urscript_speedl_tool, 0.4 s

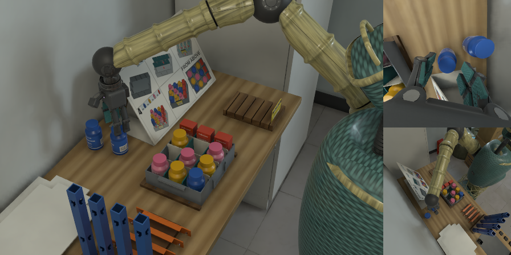R -245 1065 1202, 1 100 0, -52 0 85, 60. Base. Camera 1187, -1 67 74, 100 1 0

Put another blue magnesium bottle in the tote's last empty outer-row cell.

speedl(in_tool([0.003, 0.000, 0.046, 0.00, 0.00, 0.00]), a=5)
rq_move(118)
set_base([0.000, 0.000, 0.000])
